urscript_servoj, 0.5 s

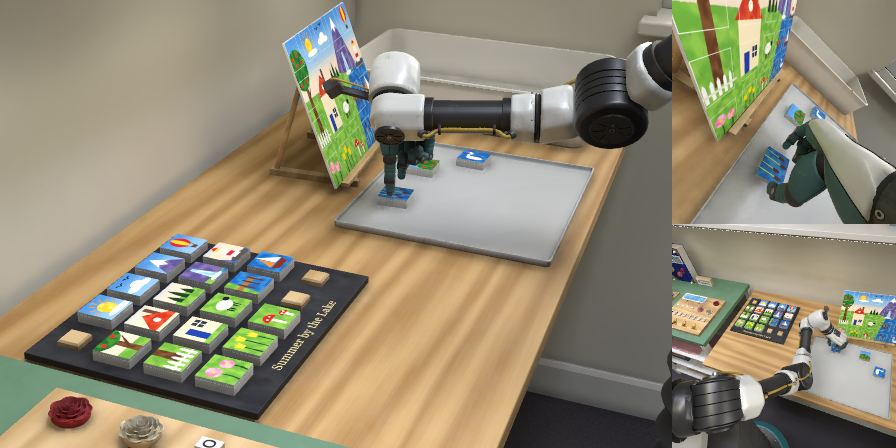R joints 24 34 57 -5 -92 100, 386 -627 43, 0 0 -100, -45 -89 0, 35, tips 15 12 124, 15 82 125, 7 44 74, -10 40 66, -22 39 59. Torso joints 399. Base. Camera 733 918 686, -14 -90 -42, -99 15 3
servoj([0.4252, 0.5998, 0.9927, -0.0913, -1.5973, 1.7400])
rq_move(161)
set_thumb([0.015, 0.012, 0.124])
set_index([0.015, 0.082, 0.125])
set_middle([0.007, 0.044, 0.074])
set_ring([-0.010, 0.040, 0.066])
set_little([-0.022, 0.039, 0.059])
set_torso([0.399])
set_base([0.000, 0.000, 0.0000])

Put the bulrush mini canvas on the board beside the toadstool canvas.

servoj([0.4375, 0.5783, 0.9371, -0.1247, -1.5578, 1.7478])
set_thumb([0.015, 0.013, 0.124])
set_ring([-0.010, 0.040, 0.065])
set_little([-0.021, 0.039, 0.059])
